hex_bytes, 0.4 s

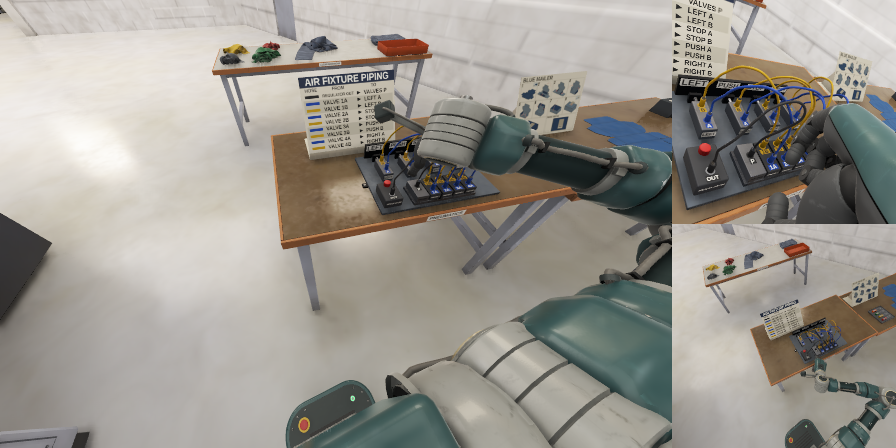R 185 307 434, -3 95 32, 50 -27 83, 16, tips 18 26 106, 17 68 107, 6 44 74, -10 41 66, -21 39 59. Base. Head -23 50. Camera 1483, 0 77 63, 100 0 0

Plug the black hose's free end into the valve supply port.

A8F72073A84C6A34C2D65800800800800800800800800800800800800800800800800800800800800
